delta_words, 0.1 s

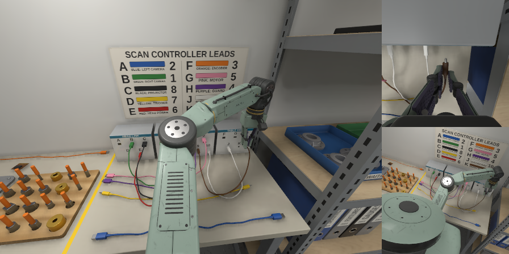R 248 388 542, -1 100 3, 99 0 11, 12. Base. Camera 490, 0 49 87, 100 0 0

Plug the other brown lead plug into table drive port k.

R left 2 down 33 away 11 tipaway 0 close 12 B500500500
